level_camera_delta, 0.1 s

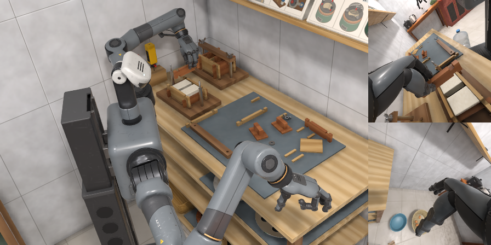R 212 877 751, 1 100 -1, 100 -1 -3, 96, tips 17 -13 122, 29 106 123, 6 107 125, -13 40 67. L -88 966 1742, 2 100 -3, -55 3 83, 6, tips 17 -34 123, 24 -57 125, 6 -56 124, -14 -42 56. Base. Camera 1163, -7 60 80, 99 12 0

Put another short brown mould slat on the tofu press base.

R500500500t500500500r500500500 L467528537501500501494t501482494i499510496m500509496r500499500 B500500500
